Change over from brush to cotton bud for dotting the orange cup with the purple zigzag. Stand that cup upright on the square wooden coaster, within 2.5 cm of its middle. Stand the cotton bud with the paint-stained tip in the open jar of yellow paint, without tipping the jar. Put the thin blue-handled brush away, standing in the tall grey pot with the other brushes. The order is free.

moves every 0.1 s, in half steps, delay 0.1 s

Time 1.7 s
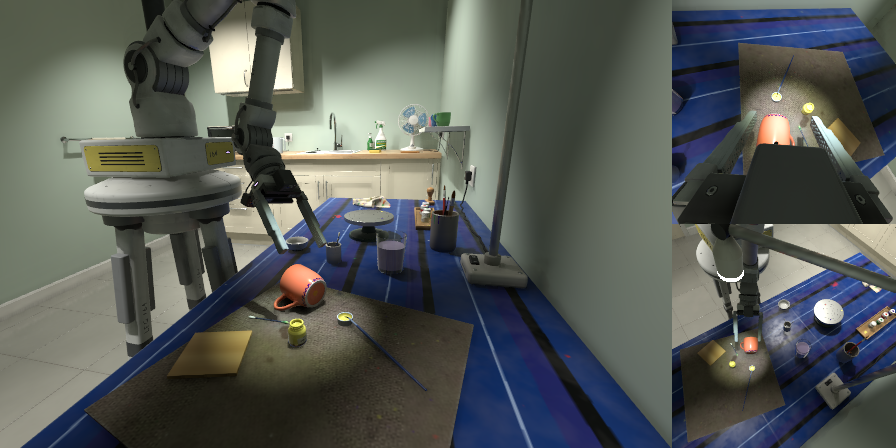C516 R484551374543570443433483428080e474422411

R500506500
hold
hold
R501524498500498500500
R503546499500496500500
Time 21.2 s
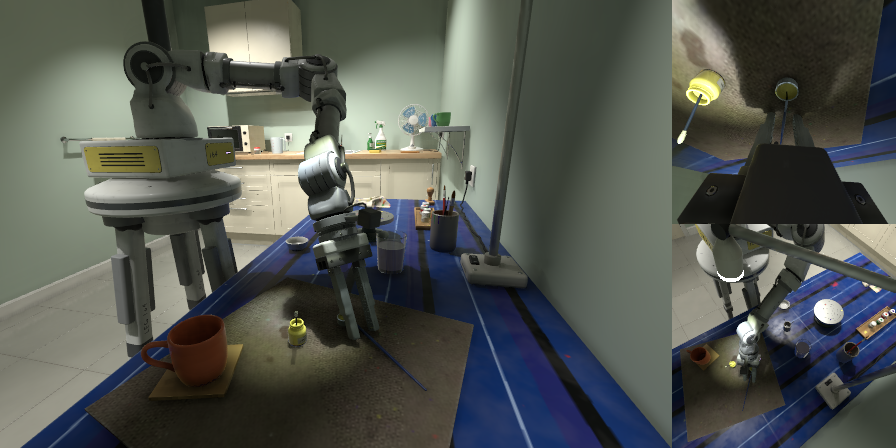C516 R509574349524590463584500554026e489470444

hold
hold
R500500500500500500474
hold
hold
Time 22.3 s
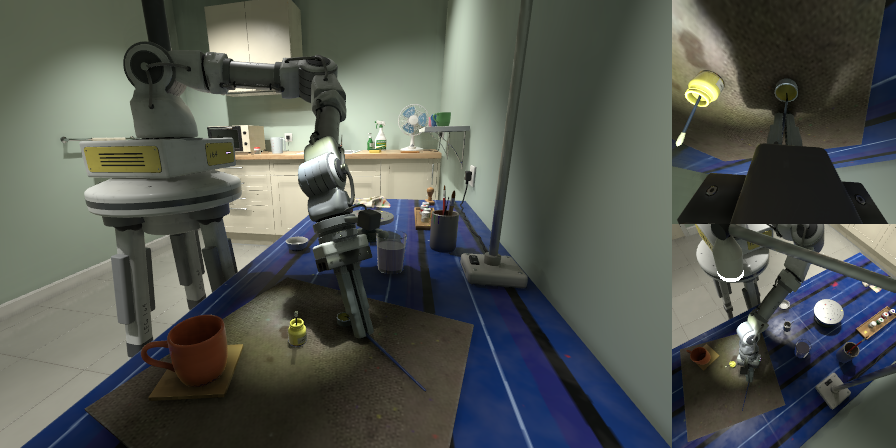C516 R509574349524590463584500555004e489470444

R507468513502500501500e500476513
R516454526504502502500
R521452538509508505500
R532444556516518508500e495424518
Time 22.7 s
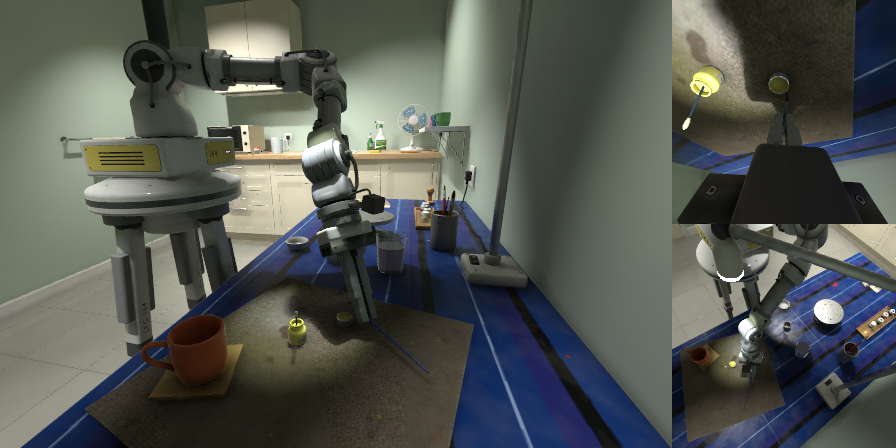C516 R511567353522591465585500553004e489462447

R538438571525524513500e493432523
R544436582530530515500
R544438585537536516500
R544440587539540515500
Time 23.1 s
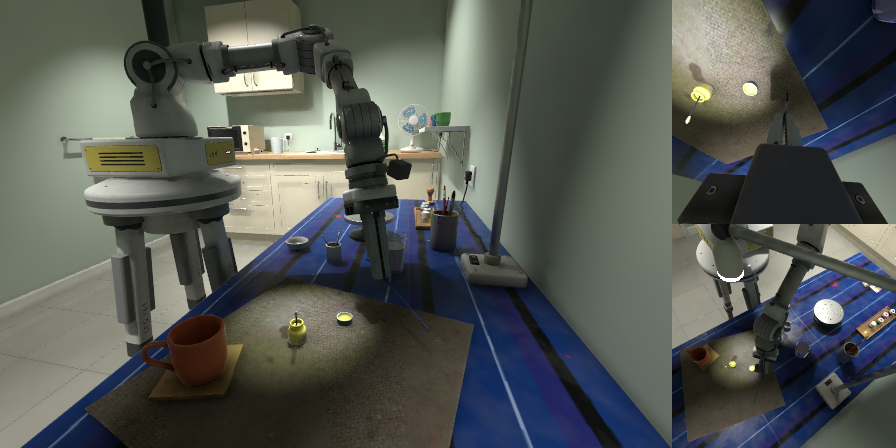C516 R519555369509598480593499536004e487451451

R541444583542540514500
R541448583544540511500
R544450581544542506500
R546452582546540503500
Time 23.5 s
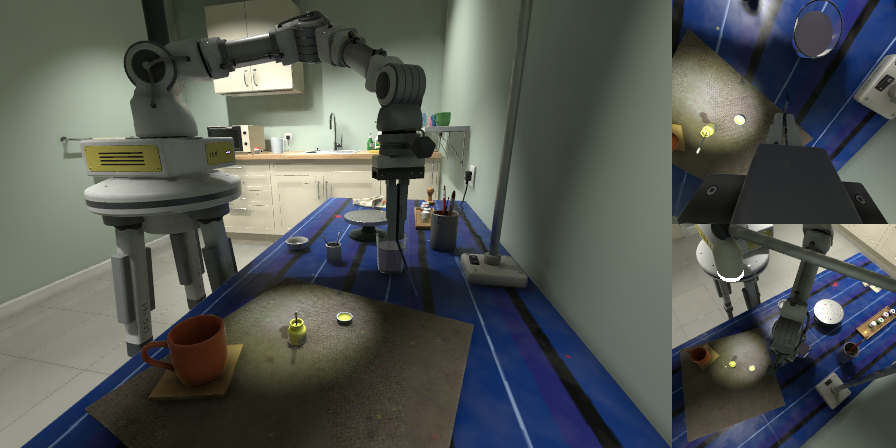C516 R527544385499600506600500510004e487446447

R548452582545540500500
R549452581545540496500
R549454581544540493500e496476478
R552454580543540490500
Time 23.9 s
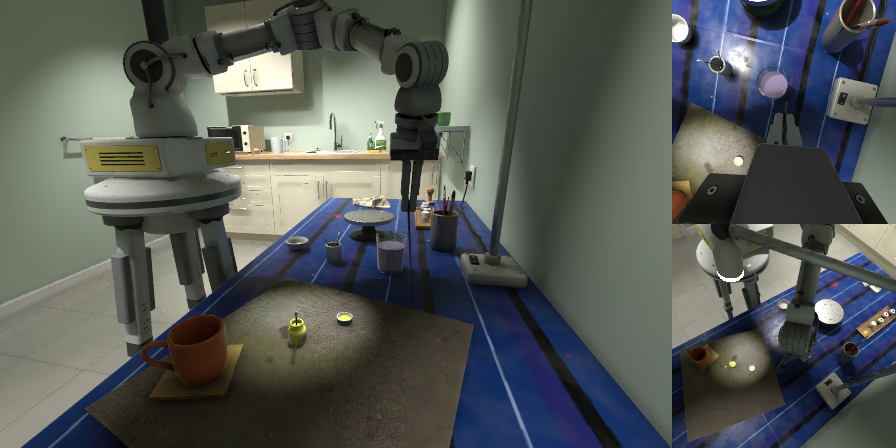C516 R538534402508592537598500479004e486441441

R555454582544540489500
R559452583541540485500
R560450586540540482500
R562450590539538481500
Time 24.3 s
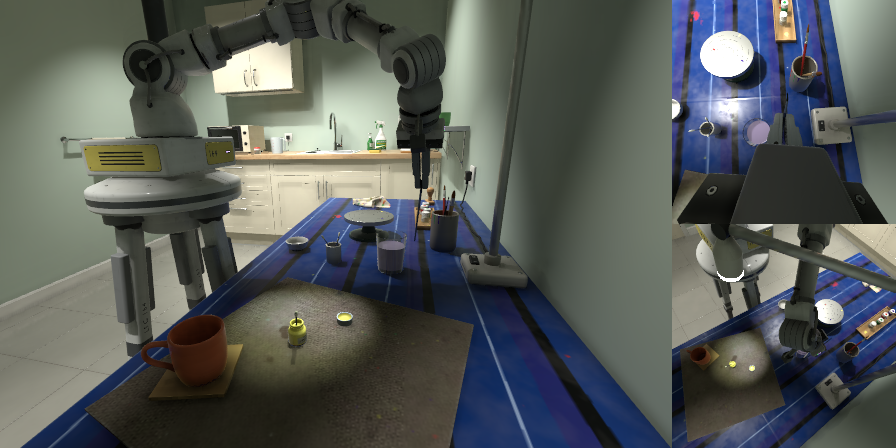C516 R549525419529578556589500454004e484434441

R566452591538538479500e486466524
R568454592533534479500e486470533
R563460588526530480500e486474538
R557472578519522485500
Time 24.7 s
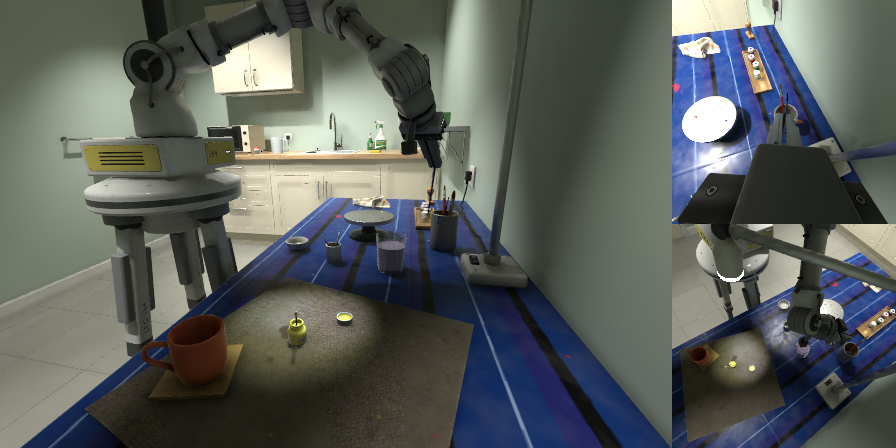C516 R561516436551560562577500436004e481428446

R547486566512516490500
R534502548505508494500
R520514532
R510516516
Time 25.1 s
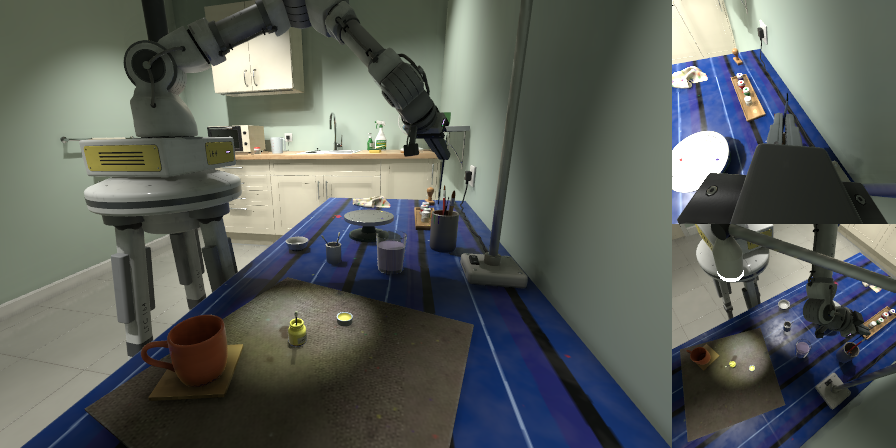C516 R567516445557555561573500432004e481428450

hold
hold
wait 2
R498514499
R498532499
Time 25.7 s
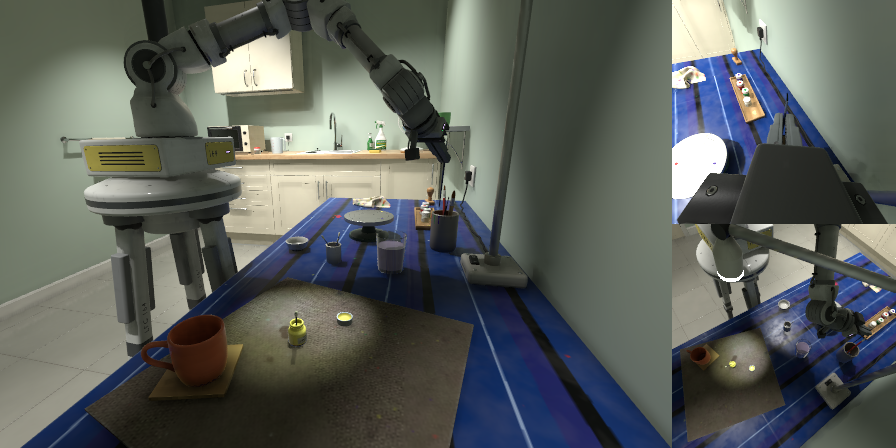C516 R567517445557556561573500432004e481429450

R497552496
R497560496
R497566496e518550496
R497568496
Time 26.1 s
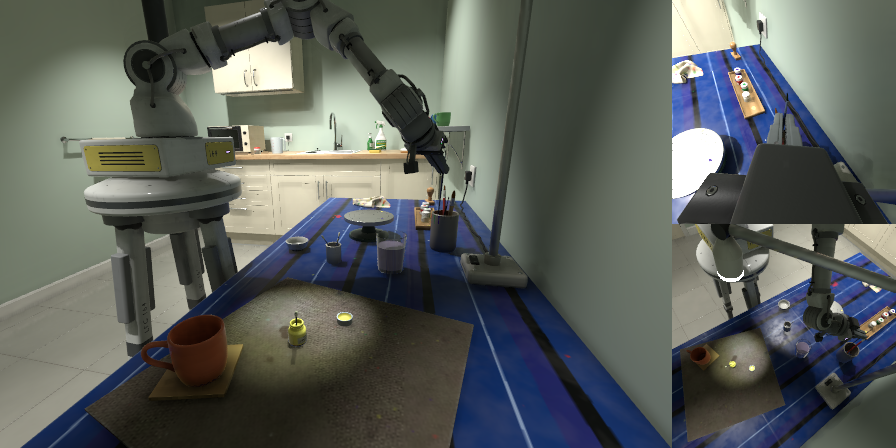C516 R567529445557555561573500432004e484436449

R497566496
R497554496
R496542498
R496534498
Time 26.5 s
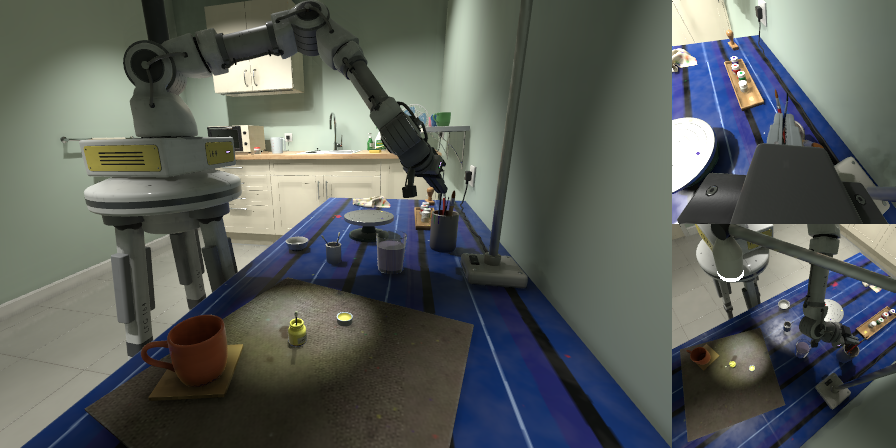C516 R567539444557555561573500432004e487444447

R498528499
R501520498
R500512500
R498504499500500500518
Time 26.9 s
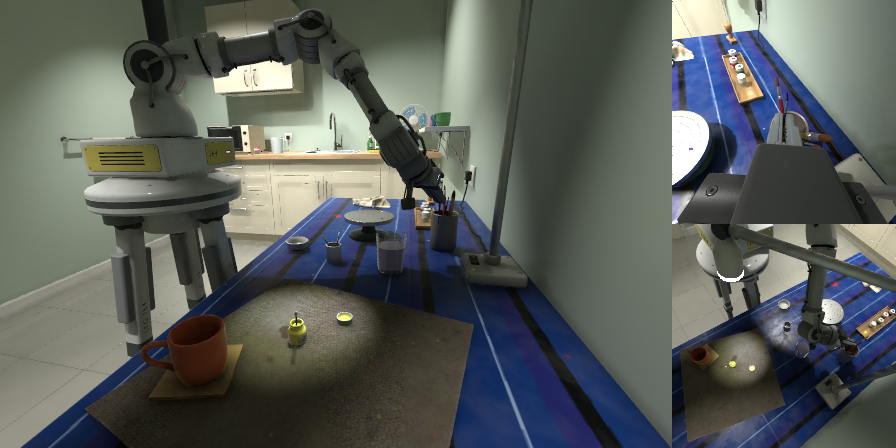C516 R566544444557556561573500432004e487448446

hold
hold
hold
hold
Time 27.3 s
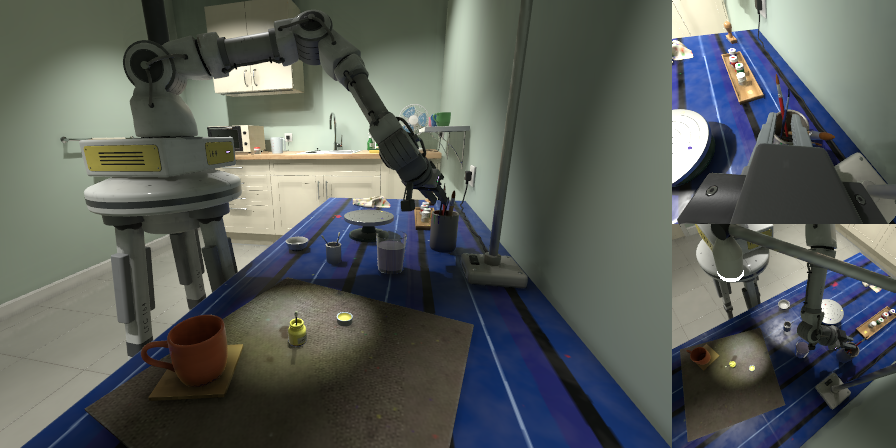C516 R566544444557555561573500432022e487447446

hold
hold
R491490491
R479480483
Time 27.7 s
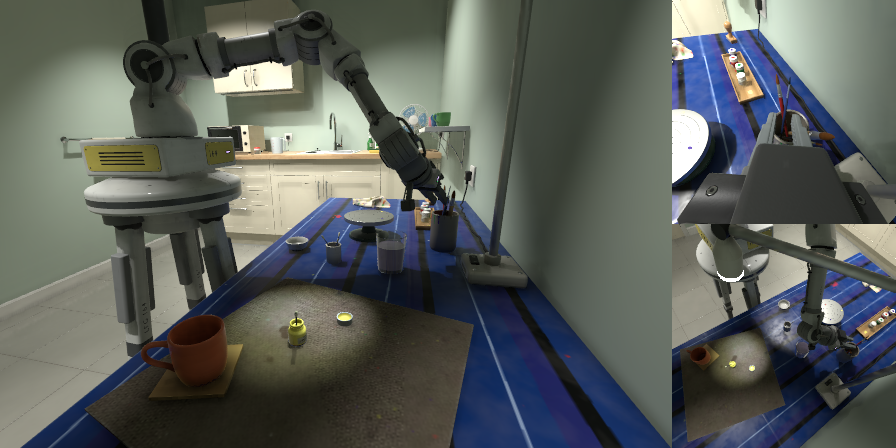C516 R566544444557555561573500432022e487447446

R467470477
R457468478e492466503
R446462477
R442460477
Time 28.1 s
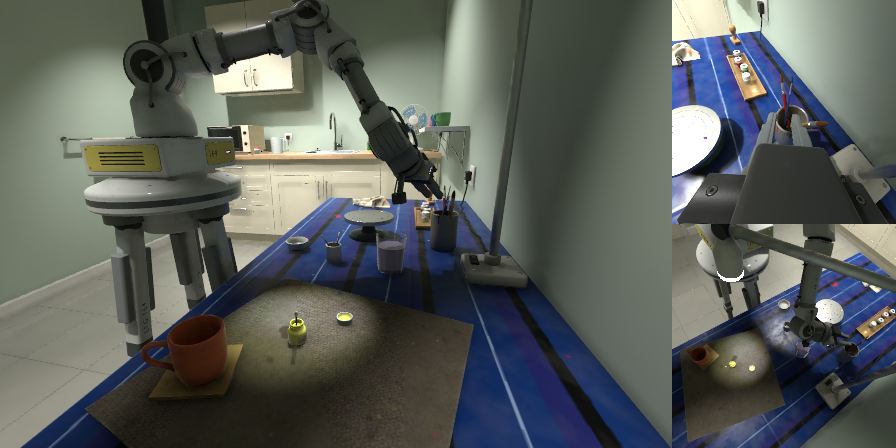C516 R558538439557556561573500432022e486440447

R445458481
R457464487
R474476494
hold
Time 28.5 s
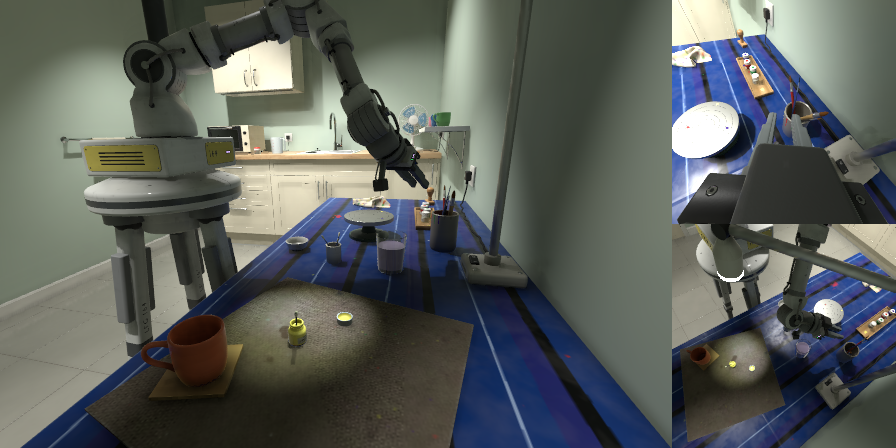C516 R549530436557556561573500432022e483432446

hold
hold
hold
hold
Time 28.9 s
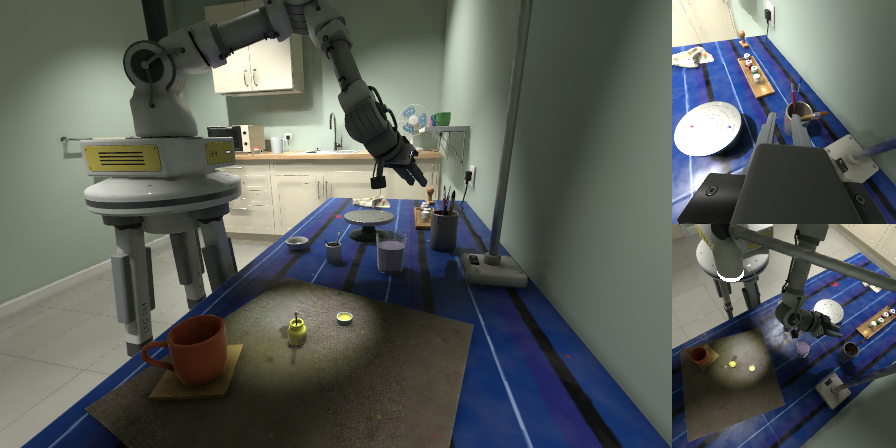C516 R549530436557555561573500432022e483432446

hold
hold
hold
hold
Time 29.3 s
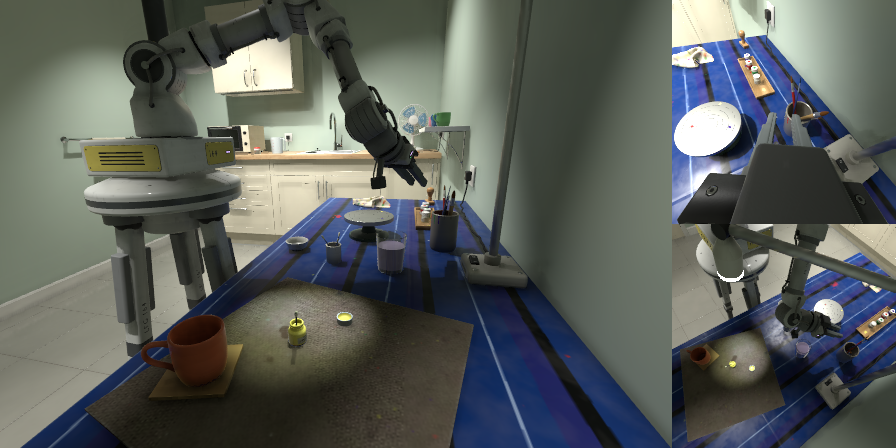C516 R549530436557555561573500432022e483432446

done
